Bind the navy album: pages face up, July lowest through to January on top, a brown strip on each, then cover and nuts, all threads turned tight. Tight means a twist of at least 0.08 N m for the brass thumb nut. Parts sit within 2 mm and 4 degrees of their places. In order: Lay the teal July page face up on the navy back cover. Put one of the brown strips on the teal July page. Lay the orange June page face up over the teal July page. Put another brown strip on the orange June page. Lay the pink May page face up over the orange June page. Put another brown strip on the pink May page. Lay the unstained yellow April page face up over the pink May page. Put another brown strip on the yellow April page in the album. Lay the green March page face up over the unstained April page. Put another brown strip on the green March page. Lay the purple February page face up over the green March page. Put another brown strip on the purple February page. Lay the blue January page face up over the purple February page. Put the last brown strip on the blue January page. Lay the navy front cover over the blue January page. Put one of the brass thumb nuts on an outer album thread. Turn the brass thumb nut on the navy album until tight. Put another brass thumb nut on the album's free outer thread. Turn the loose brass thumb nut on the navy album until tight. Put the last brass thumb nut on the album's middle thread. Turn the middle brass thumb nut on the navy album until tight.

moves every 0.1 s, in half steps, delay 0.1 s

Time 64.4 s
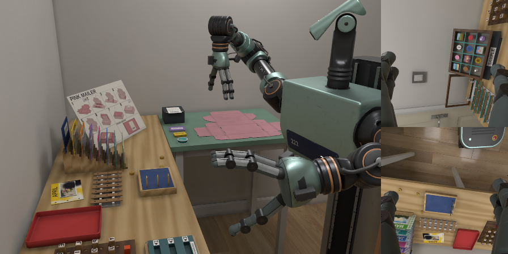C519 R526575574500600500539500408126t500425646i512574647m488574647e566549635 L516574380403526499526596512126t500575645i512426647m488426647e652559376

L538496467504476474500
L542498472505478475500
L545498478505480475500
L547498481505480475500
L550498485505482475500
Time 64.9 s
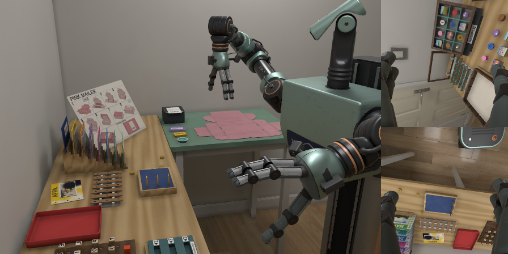C519 R526575574500600500539500408126t500425646i512574647m488574647e566549635 L527574372414547483543587523126t500575645i512426647m488426647e654564376

L550498491503484476500
L551500495504486478500
L549500495504488480500
L546500498507490481500
L546500498507488481500
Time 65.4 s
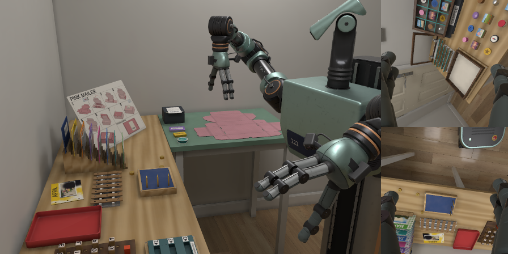C519 R527575574500600500539500408126t500425646i512574647m488574647e566549634 L539575370427564475556576533126t500575645i512426647m488426647e656563377

L544500501507488483500
L541502504510488486500
L537508505512488486500
L530510503513490488500
L526508504514490490500
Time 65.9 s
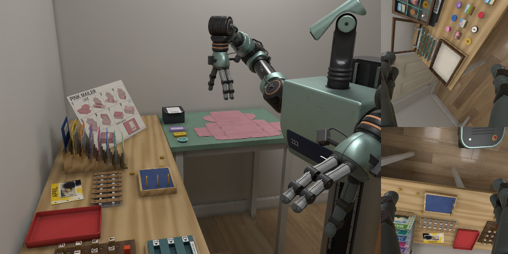C519 R527575574500600500539500408126t500425646i512574647m488574647e566549635 L549576370440576474562564546126t500575645i512426647m488426647e657562377

L523506506512492492500
L518502505508492493500
L512502505505496496500
L509500503
hold
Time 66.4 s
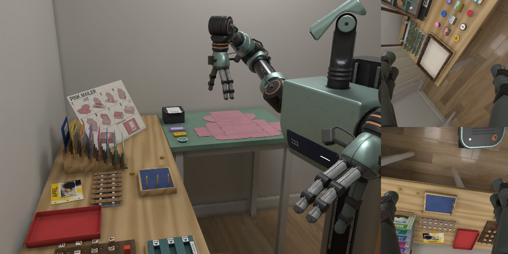C519 R527575574500600500539500408126t500425646i512574647m488574647e566549634 L554578371446581477562557554126t500575645i512426647m488426647e658561378

hold
L502498499
hold
R503498501 L503496501e506480505
R502490499e500490500 L503490501e506476505
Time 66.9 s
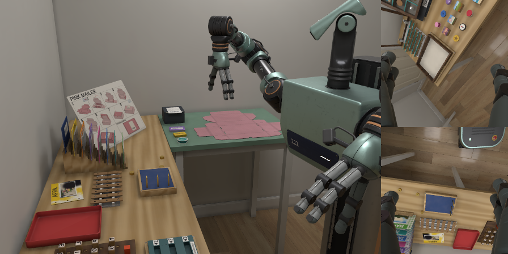C519 R527575574500600500539500408126t500425646i512574647m488574647e566549634 L554578371446581477562557554126t500575645i512426647m488426647e657564377

R502480499e498482501 L503480501e503474501
R503468501e496472501 L503468501e500470500
R503460501e502460499 L501460502e503454503
R503450501e513440496 L501450502e512424513
R503446501e521430493 L503444501e516410518
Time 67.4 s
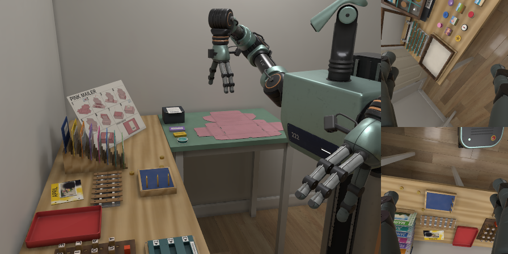C519 R527569574500600500539500408126t500425646i512574647m488574647e567542634 L554572371446581477562557554126t500575645i512426647m488426647e658556378

R503450501e513440496 L504448501e510428512
R503458501e504454499 L503456501e501452504
R500462500e498462501 L500462500e499464498
R500462500e496464501 L500462500e497466497
R502458499e500458500 L501458502e500458500
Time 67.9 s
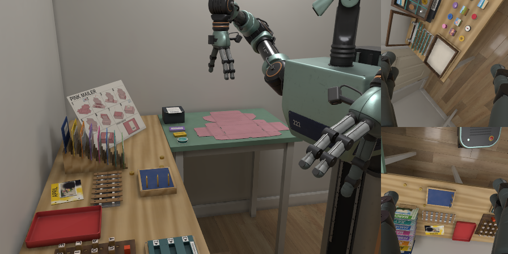C519 R527557574500600500539500408126t500425646i512574647m488574647e570528633 L554560371446581477562557554126t500575645i512426647m488426647e660539380

R503458501e498460501 L503458501e500458500
R503458501e496462501 L503456501e499460498
R503456501e498460501 L503456501e499460498
R503458501e498460501 L503458501e499460498
R503456501e504456499 L503456501e501452504
